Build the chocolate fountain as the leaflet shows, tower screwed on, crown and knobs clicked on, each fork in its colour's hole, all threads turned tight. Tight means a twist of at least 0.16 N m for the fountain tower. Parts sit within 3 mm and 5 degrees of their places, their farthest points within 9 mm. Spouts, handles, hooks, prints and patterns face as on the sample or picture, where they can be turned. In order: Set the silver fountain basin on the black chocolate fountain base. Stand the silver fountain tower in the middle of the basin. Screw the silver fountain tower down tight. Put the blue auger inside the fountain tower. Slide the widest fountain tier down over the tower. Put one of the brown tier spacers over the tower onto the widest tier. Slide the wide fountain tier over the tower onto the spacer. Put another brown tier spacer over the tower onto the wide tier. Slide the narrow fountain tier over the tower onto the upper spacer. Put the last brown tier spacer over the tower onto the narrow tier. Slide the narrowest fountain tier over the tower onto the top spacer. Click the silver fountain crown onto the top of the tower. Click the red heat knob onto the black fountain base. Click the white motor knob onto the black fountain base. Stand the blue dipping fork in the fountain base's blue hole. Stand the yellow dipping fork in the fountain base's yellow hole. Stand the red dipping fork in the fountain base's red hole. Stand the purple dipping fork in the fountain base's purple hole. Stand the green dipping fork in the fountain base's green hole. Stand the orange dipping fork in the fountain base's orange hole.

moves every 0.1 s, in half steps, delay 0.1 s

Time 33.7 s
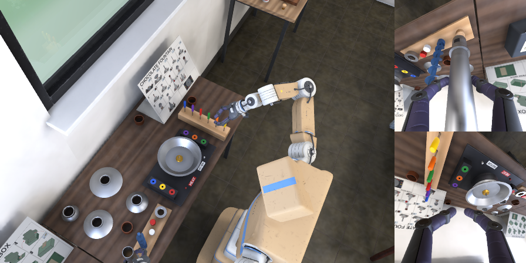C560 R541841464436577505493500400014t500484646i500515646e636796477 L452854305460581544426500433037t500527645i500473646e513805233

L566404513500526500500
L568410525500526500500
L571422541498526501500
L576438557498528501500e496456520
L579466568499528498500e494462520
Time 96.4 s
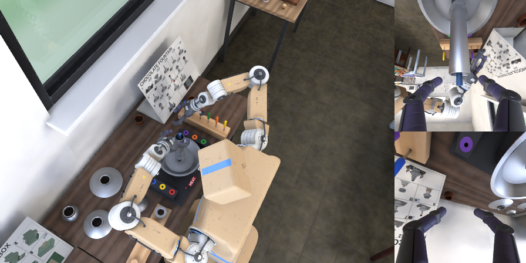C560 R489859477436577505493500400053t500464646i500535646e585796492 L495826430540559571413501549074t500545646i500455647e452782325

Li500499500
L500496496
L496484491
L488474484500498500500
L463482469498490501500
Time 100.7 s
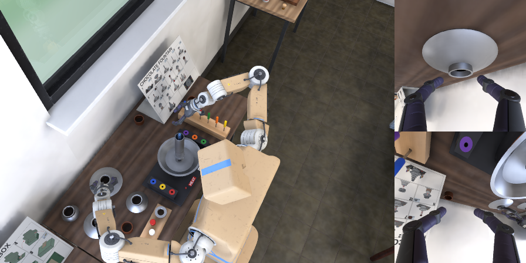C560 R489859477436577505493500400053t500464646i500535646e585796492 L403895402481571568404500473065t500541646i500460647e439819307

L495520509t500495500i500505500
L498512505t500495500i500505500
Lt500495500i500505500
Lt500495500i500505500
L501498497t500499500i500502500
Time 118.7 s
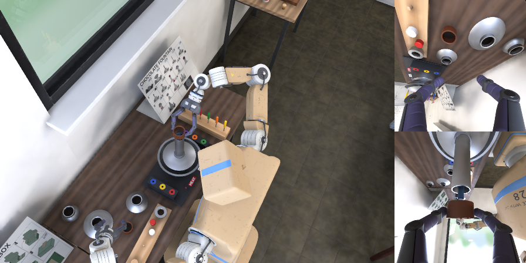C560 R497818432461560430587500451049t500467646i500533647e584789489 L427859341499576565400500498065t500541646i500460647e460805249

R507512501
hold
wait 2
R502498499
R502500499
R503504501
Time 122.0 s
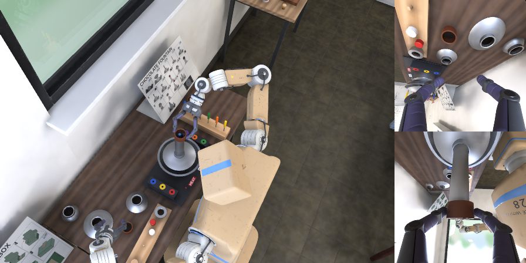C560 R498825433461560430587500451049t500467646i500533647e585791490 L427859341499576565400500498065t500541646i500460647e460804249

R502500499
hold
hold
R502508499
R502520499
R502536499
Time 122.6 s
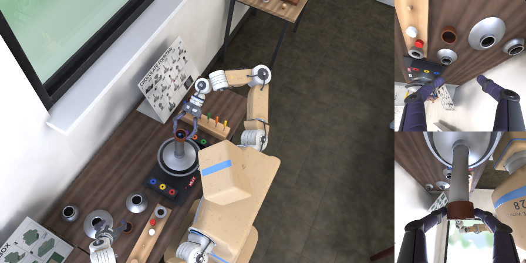C560 R498825433461560430587500451049t500467646i500533647e585791490 L428859341499576565400500498065t500541646i500460647e460804249

R504552498
R505566497
R506572499
R506576499
R506576499i500495498
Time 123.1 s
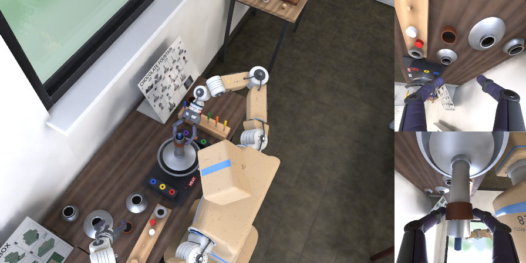C560 R498841433461560430587500451049t500465646i500531647e584797492 L427859341499576565400500498065t500541646i500460647e460804249

R505576497
R505576497
R505566497e484516503
R506554499
R506534499
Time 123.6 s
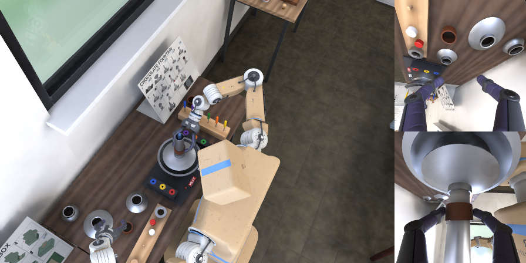C560 R498860433461560430587500451049t500465646i500531646e582803493 L427859341499576565400500498065t500541646i500460647e460804249

R506518499
hold
R504502498
hold
hold
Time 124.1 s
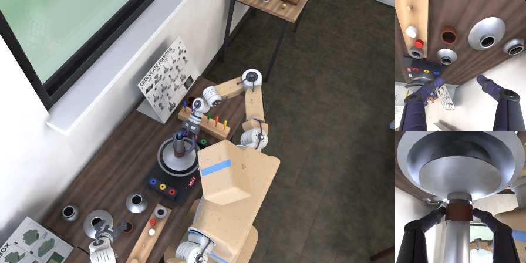C560 R498863433460560431587500451049t500465646i500531646e581805494 L427859341499576565400500498065t500541646i500460647e460804249

R504502498
R504508498
hold
hold
hold
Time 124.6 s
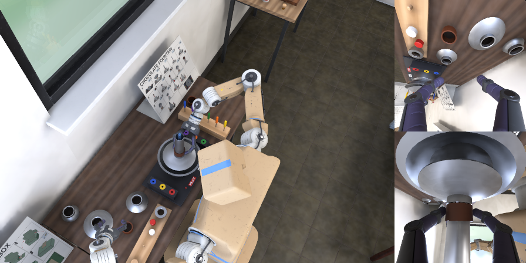C560 R498865433460560430587500451049t500465646i500531646e580805494 L427859341499576565400500498065t500541646i500460647e460804249

Rt500504500i500497500 L494510501500494500500t500506500i500494500
R504498500t500501500i500499500 L482526504503486501500
R509490509t500498500i500502500 L468546507505476502500
R514480520t500496500i500504500 L459558506505470502500
R522466536502504499500t500494499i500509500 L455564508505468502500
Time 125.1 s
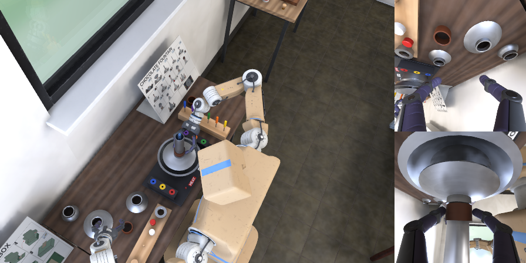C560 R499864434461560430587500451051t500463647i500532646e581805494 L422866342491575566401500486075t500547646i500455647e459806249

R526456550503510496500t500496499 L455566508505466502500i500499500
R522450560505520493500 L453568509505466502500
R513452565509528491500i500502501 L455562508506468504500
R504454569511532490500 L457558507506470504500
R496456571512534488500 L465550506504474503500
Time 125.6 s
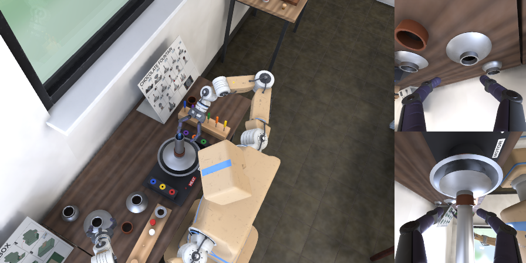C560 R503854447454564438580499440064t500459646i500540646e593805492 L411882344474572564408500462076t500547646i500454647e455812253

R492456571512534488500 L478532504503480501500
R490456571513534489500e497468495 L486518502503488501500
R493460563511530490500 L496506500501494502500
R495466554509526491500
R495478536506518495500 L502498499
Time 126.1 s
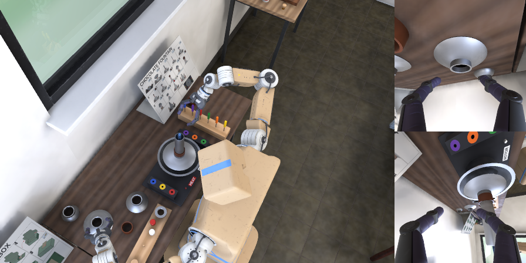C560 R502844466446574459559499419064t500459646i500540647e596800491 L404890345464570561414500449077t500547646i500454647e452815257

R497484521505512497500
R500492509 L502498499
R501496502502502499500
R502498499
hold
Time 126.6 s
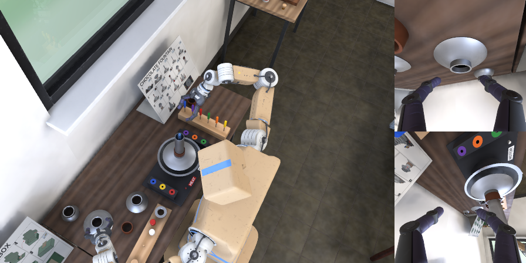C560 R501841471445577467551500414064t500459646i500540647e595797491 L404890345463571561414500448077t500547646i500454647e452815257

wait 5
R501498497 L501498497
hold
hold
hold
L499502503t500496500i500505500
L495510507
L492520511t500496500i500505500
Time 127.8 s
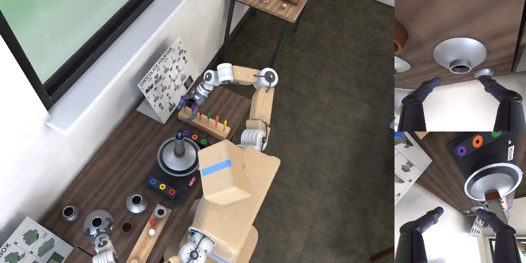C560 R500841471445577467551500414064t500459646i500540647e594797491 L404891345463571561414500448075t500546646i500454647e451815257

L488528512t500496500i500505500
L489530514t500496500i500505500
L489528514t500495500i500505500
L492518511t500495500i500505500
L496512506t500495500i500505500
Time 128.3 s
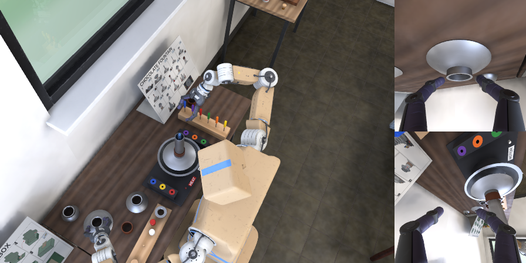C560 R500841471445577467551500414064t500459646i500540647e594797491 L401897349464571561414500449062t500540646i500462647e448818263

Lt500495500i500501500
Lt500495500i500499500
Lt500495500i500499500
Lt500498499i500503499
Lt500496499i500509499
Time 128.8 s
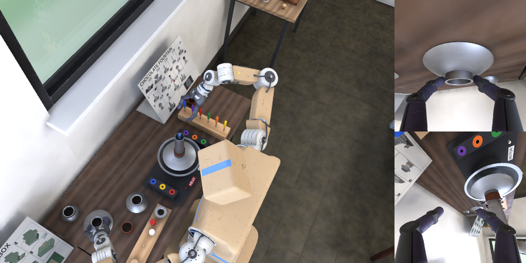C560 R500841471445577467551500414064t500459646i500540647e594797491 L400900350463571561414500448052t500532646i500464647e447819265

L502494499t500494498i500513498
L502482499i500511499
L505466502t500493498i500511498
L520438515500506500500t500493499
L536414529500514500500
L553408546500516500500
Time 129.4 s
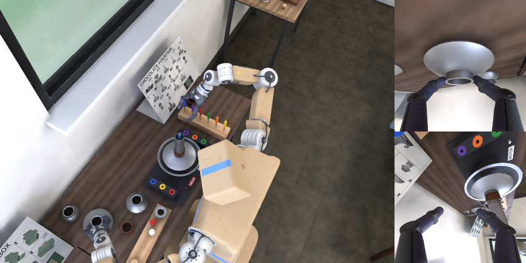C560 R500841471445577467551500414064t500459646i500540647e594797491 L402894351464571561414500449050t500532646i500466647e448817263

L564416554500516500500
L571422559500518500500e491462522
L571424559500518500500e490454529
L568426558502518499500
L568426558502518499500
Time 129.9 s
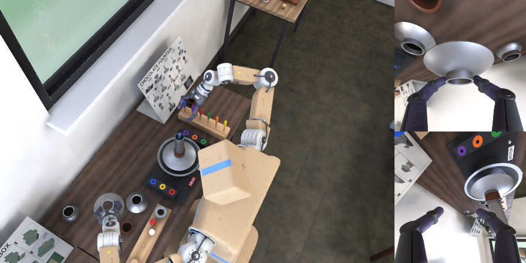C560 R500841471445577467551500414064t500459646i500540647e594797491 L418873365473570566407500463050t500532646i500466646e447807266

L571422559500518500500
L570426558500516500500
L569426556500516500500
L570424558500518500500e502442555
L570426558500518500500e505442557
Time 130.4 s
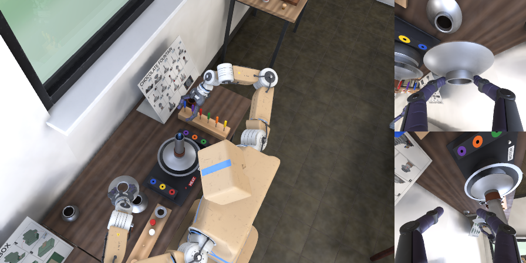C560 R500841471445577467551500414064t500459646i500540647e594797491 L436854380483570569403500477050t500532646i500466646e445795277

L570426558500518500500e510444557
L570424558502518499500e513448556
L569426556502518499500
L567424557502516499500
L567426557500516500500
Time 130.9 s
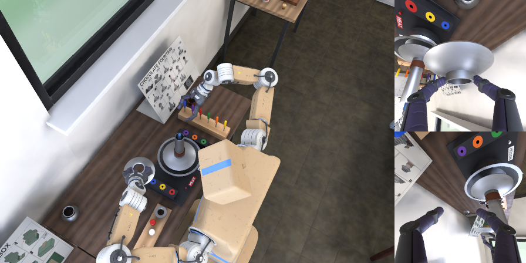C560 R501841471445577467551500414064t500459646i500540647e594797491 L454836395494570571400500492050t500532646i500466646e449780291

L570424558500518500500
L569426556502518499500
L569426556502516499500e536462556
L572430557502516499500e540464561
L577450563501518502500e540474570
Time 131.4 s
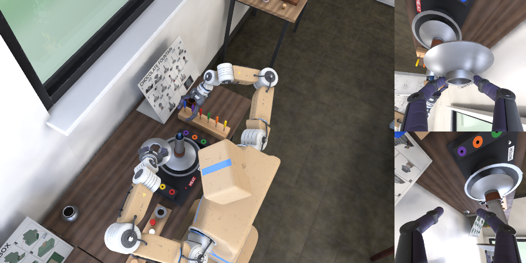C560 R501841471445577467551500414064t500459646i500540647e594797491 L472817410505571571400500507050t500532646i500466646e456769306

L581474568501518502500e535486577
L579506568502518499500e527502580
L571528559502516499500
L547538537502510499500
L526534517
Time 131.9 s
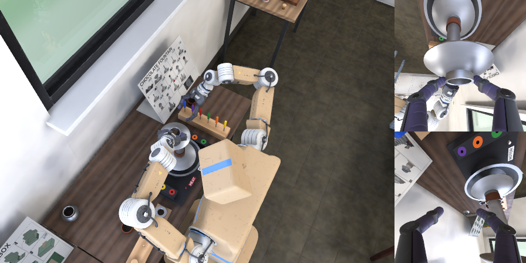C560 R501841472445577467551500414064t500459646i500540647e594797491 L492814428516571569403500522050t500532646i500466646e465766325

L508524503
L501514497
hold
hold
L503496496
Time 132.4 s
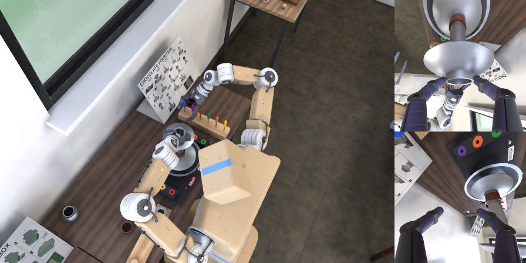C560 R501841471445577467551500414064t500459646i500540647e594797491 L495820430517570569403500524050t500532646i500466646e465769329

hold
hold
hold
hold
hold
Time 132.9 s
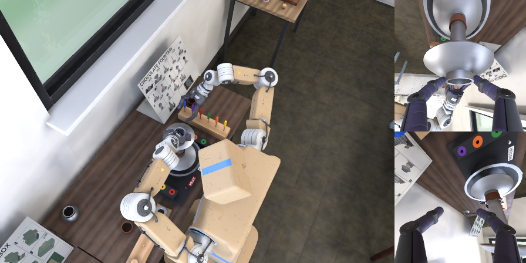C560 R501841471445577467551500414064t500459646i500540647e594797491 L495820430517570569403500524050t500532646i500466646e465769329

hold
L499498494
hold
hold
hold
hold
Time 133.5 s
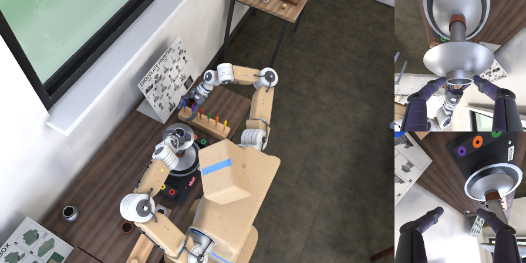C560 R501841471445577467551500414064t500459646i500540647e594797491 L495820430517570569403500524050t500532646i500466646e465769328

L503498496
L503502496
L503506496
L501506497
L501506497
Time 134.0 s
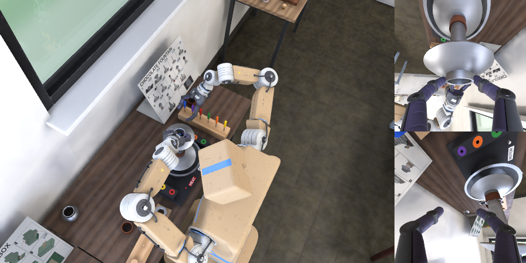C560 R501841471445577467551500414064t500459646i500540647e594797491 L495821430517570569403500524050t500532646i500466646e464769329

L503508496
L502510495
L502508495
L501508497
L501508497
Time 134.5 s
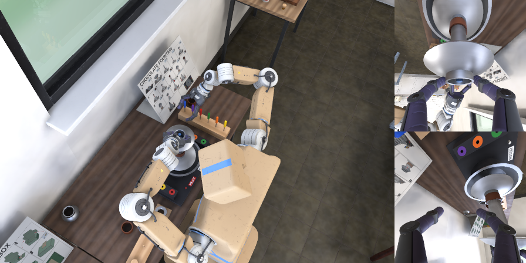C560 R501841471445577467551500414064t500459646i500540647e594797491 L496824430517570569403500524050t500532646i500466646e463770329

L501506497
L500502496
hold
hold
hold
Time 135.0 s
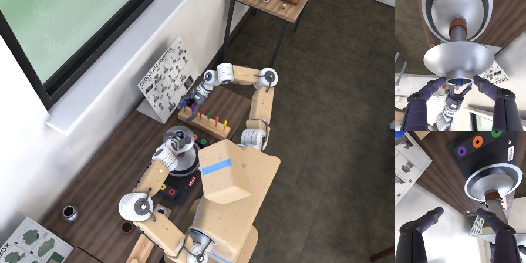C560 R501841471445577467551500414064t500459646i500540647e594797491 L496826430517570569403500524050t500532646i500466646e463771330

L501506497
L501518497
L503536496
L503550496e489522514
L501562497e488528517
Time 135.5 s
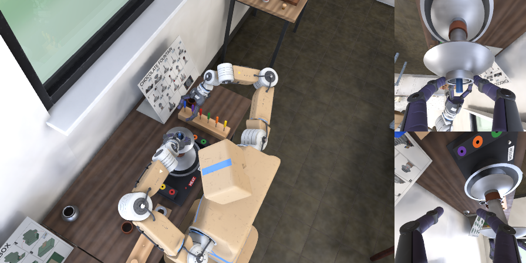C560 R501841471445577467551500414064t500459646i500540647e594797491 L496830430517570569403500524050t500532646i500466646e462773331

L500570496
L500572496
L501572497
L501564497
L501550497
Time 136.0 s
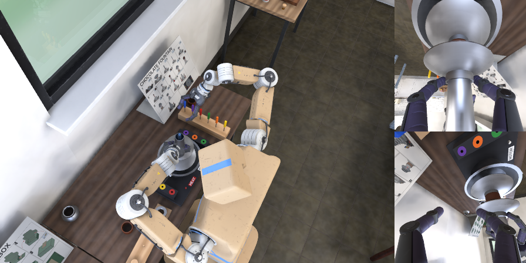C560 R501841471445577467551500414064t500459646i500540647e594797491 L495849430517570569403500524050t500532646i500466646e458783335

L503532496
L500516496
L501504497
L501498497
hold
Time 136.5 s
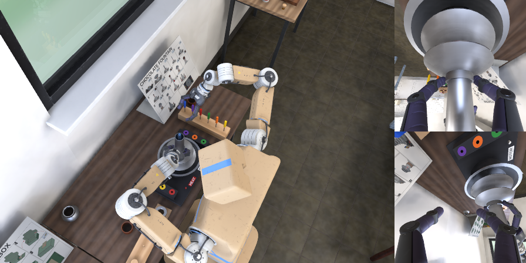C560 R501841471445577467551500414064t500459646i500540647e594797491 L495857430517570569403500524050t500532646i500466646e456788337

hold
R508506516500504500500t500494501i500506500 Lt500496499i500505499
R515516540499508498500 L500496496t500501500i500501500
R521528567501514497500t500495500 L498488487t500502500i500498500
R525536585501518497500 L495476476t500504500i500496500e497480479
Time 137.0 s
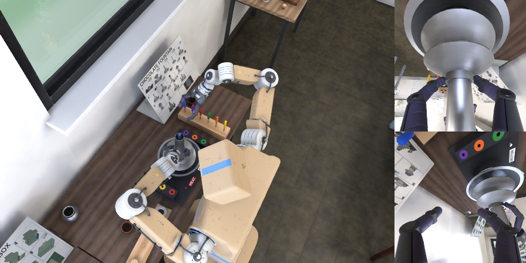C560 R501842474444577468550500413070t500456646i500543647e596799491 L496857430517570569403500524050t500532646i500466646e456788337

R531542596501520497500 L489458454t500508500i500493500e493466457
R531542596503520496500i500501500 L481450438500498500500t500507500i500495500
R529542597503520496500 L464460420498496501500t500504500i500498500
R528540595504520498500 L449480411496492500500
R528546595504522498500 L438496408496492500500e471496403
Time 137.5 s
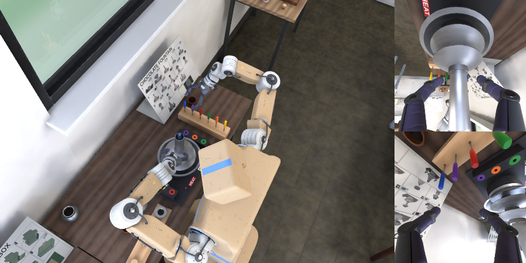C560 R509854500442578478534499406076t500453646i500546647e599805491 L491849418515570569403499522065t500541646i500460647e453781324

R528552591503522496500 L432508409496492500500
R525566579503520496500 L430512409497492499500
R520580566503520496500 L431512411497492499500
R516590552503522496500 L433512410496494500500e494524399
R515596546504522498500 L433512410496494502500e503524399
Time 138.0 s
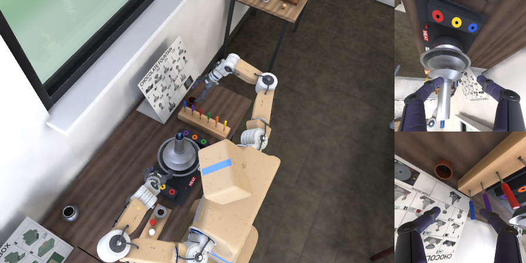C560 R515868521441580488519499402076t500453646i500546647e598809492 L475850398511572569401500516065t500541646i500460647e446784298

R512584539502518499500 L433512412496492502500e509526403
R510570531502514499500e482526509 L432512413496492500500
R506550522502510499500 L430512409496492500500
R506530513502508499500 L430512409496492502500
R502508504 L431512411496492502500
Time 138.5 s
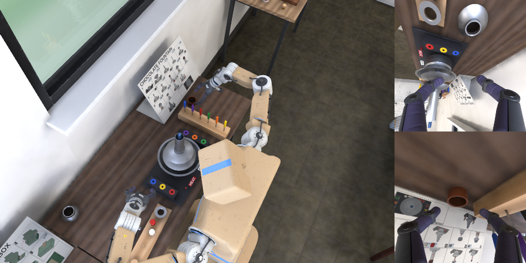C560 R519890532442581497504499400076t500453646i500546647e595815493 L457853375507574567400500509065t500541646i500460647e449792271

L432512413496492500500
L431512411496492500500
L434512414498492501500
L440510420498492501500
L449508436496494500500
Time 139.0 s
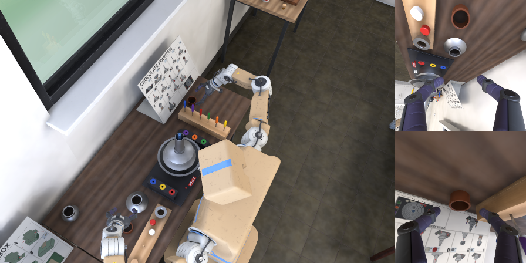C560 R519893534442581499502500400076t500453646i500546647e595816493 L437857351501575566400500502065t500541646i500460647e457802253

L466506456496496500500
L478502473
L491500486
hold
hold
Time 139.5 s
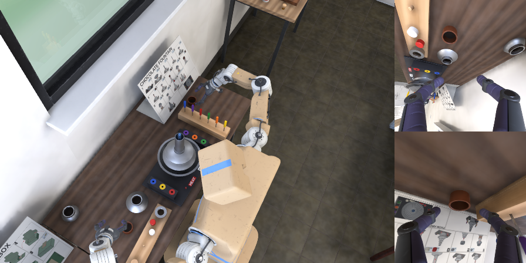C560 R519893534442581499502500400076t500453646i500546647e595816493 L428859340500576565400500499065t500541646i500460647e460805249

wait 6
L502498499
hold
L502498499
hold
hold
R496504497t500505500i500495500
R490512498
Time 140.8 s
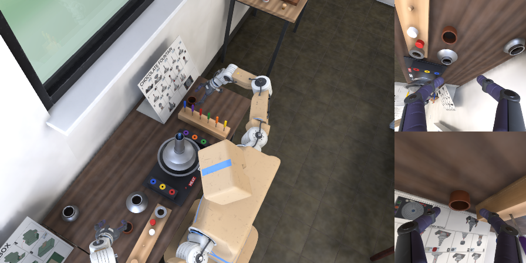C560 R519893534442581499502500400076t500453646i500546647e595816493 L428859341499576565400500499065t500541646i500460647e459805249

R485522501
R482526500t500505500i500495500
R480530501i500495500
R482526500t500505500i500495500
R487520500t500505500i500495500
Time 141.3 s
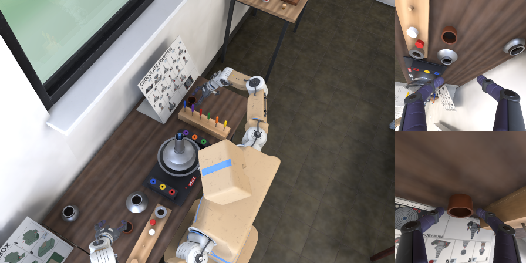C560 R515900534442581499502499400061t500461646i500539647e589818494 L428859341499576565400500499065t500541646i500460647e459805249

R493512499t500505500i500495500
Rt500505500i500495500
Rt500505500i500495500
Rt500502499i500497499
Rt500505499i500491498
hold
